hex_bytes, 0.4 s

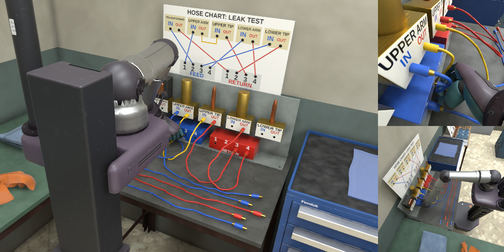R -30 774 1352, 13 86 49, 85 15 -50, 7, tips 16 31 106, 18 63 107, 7 44 71, -10 40 63, -21 40 56. Base. Camera 802, 2 47 88, 100 -5 0

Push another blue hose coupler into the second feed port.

76180C79E8548B377ACD381A7CC7F580380680980080680D8017FF8127FC7F481E800800800
